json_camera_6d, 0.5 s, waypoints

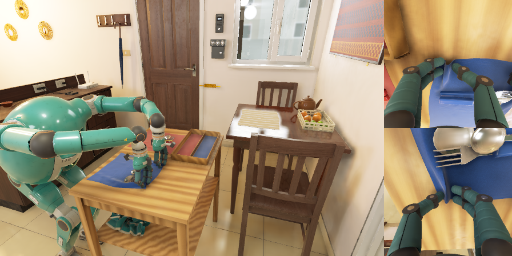R -211 241 923, 2 92 40, 31 -38 87, 14, tips 0 -16 145, 12 15 146, -12 16 147. L -157 182 1061, 2 93 38, -31 37 -88, 15, tips 0 16 146, 12 -15 146, -12 -17 146. Base. Camera 1356, -1 -92 -39
{"right": {"position": [-0.211, 0.241, 0.923], "rotation": [-0.951, -0.107, 0.289, 0.308, -0.382, 0.871], "gripper": 0.014, "thumb": [0.000, -0.016, 0.145], "index": [0.012, 0.015, 0.146], "middle": [-0.012, 0.016, 0.147]}, "left": {"position": [-0.157, 0.182, 1.061], "rotation": [0.950, 0.101, -0.296, -0.312, 0.365, -0.877], "gripper": 0.015, "thumb": [0.000, 0.016, 0.146], "index": [0.012, -0.015, 0.146], "middle": [-0.012, -0.017, 0.146]}, "base": [0.000, 0.000, 0.000]}

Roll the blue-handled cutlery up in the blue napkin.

{"right": {"position": [-0.210, 0.244, 0.926], "rotation": [-0.952, -0.110, 0.287, 0.307, -0.380, 0.873], "gripper": 0.000, "thumb": [0.000, -0.008, 0.146], "index": [0.012, 0.006, 0.147], "middle": [-0.012, 0.009, 0.147]}, "left": {"position": [-0.158, 0.186, 1.060], "rotation": [0.950, 0.103, -0.295, -0.312, 0.369, -0.876], "gripper": 0.002, "thumb": [0.000, 0.012, 0.146], "index": [0.012, -0.007, 0.147], "middle": [-0.012, -0.009, 0.146]}, "base": [0.000, 0.000, 0.000]}
